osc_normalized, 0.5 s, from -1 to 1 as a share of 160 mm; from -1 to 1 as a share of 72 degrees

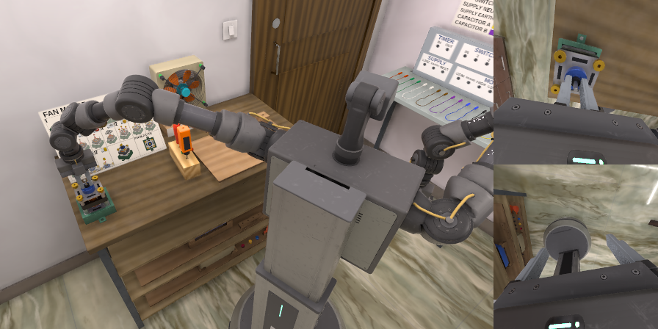R 342 -180 914, 0 0 -100, 0 -100 0, 110. L -286 757 959, 0 0 -100, 94 -34 0, 17. Base. Camera -587 -133 1762, 61 42 -67, 58 -81 2

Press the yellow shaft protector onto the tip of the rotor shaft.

[0.000, 0.000, 0.000, 0.000, 0.000, 0.000, -1.00, 0.000, 0.001, 0.056, 0.000, 0.000, 0.000, 0.42, 0.000, 0.000, 0.000]
